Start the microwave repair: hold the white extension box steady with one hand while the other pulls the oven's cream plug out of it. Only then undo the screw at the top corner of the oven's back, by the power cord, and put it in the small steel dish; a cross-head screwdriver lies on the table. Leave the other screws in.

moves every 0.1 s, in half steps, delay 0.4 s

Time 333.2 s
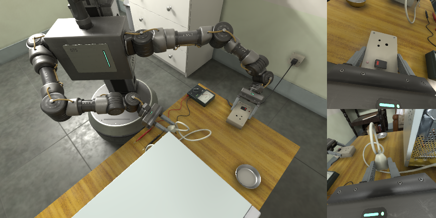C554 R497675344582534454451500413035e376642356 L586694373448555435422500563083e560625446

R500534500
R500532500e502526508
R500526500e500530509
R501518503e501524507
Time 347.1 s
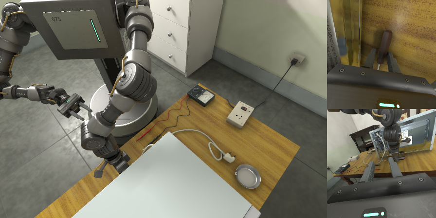C554 R401658356584502447446506416041e281648391 L448699299527592472437539567033e470597342

hold
hold
L500500500500500500467
hold
hold
L499498502
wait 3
R500500500504500498500 L498496499
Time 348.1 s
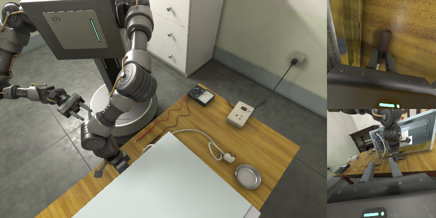C554 R401658356584502446446506416041e281648391 L448699299527592472437539567022e470597342

R500500500508500493500 L493490496
R500500500517500491500 L483484490
R500500500524500486500 L469480485
R500500500529500482500 L451478472
R499500502532502479500 L437478464
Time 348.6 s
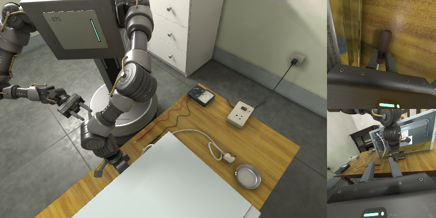C554 R401658356584502447447507416041e281648391 L447698299527592472437539567021e470597341

R500500500534502480500 L428478464
R500500500534500480500 L426474472
R500500500532500479500 L430462490
R500500500533500478500e499498497 L432450507
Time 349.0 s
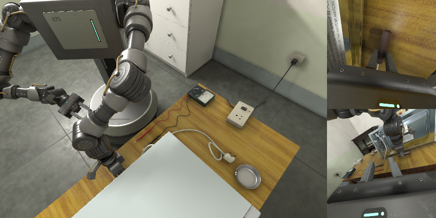C554 R401658356585502447448525418041e280648391 L441695296527592472437539567021e464595341

R499500502534500480500 L444440514502506501500
R500500500534500480500 L455438514504512500500
R500500500534502480500 L472440500506520501500
R500500500532502479500 L485446489511526501500
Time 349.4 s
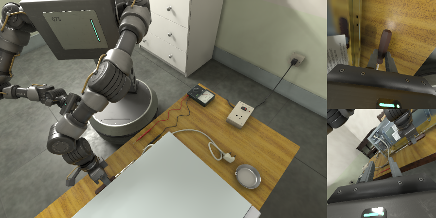C554 R401658356585502447455555430041e280648391 L424688291527592472437539567021e446593343

R500498500530500480500 L497450480512530502500
R500500500528500484500 L503456483512532502500
R500500500520500489500 L504460489512534502500
R502500501511500493500 L504464498512534502500
